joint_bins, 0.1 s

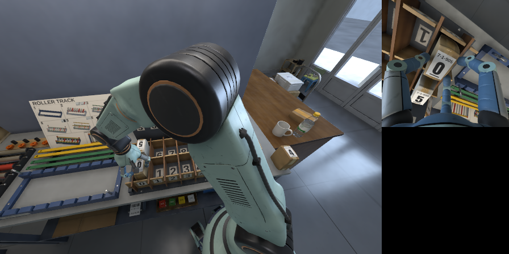R joints -33 22 105 -6 48 -33, 390 252 977, -1 -2 -100, 35 94 -2, 56, tips 0 -43 147, 26 19 145, -26 19 145. Torso joints 279. Base. Head -30 47. Camera 40 170 1528, 58 -34 -74, -51 -86 0

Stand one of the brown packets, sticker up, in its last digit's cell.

128 128 128 128 128 128 112 128 126 128 130 129 128 126 129 128 128 128 128 128 128 128
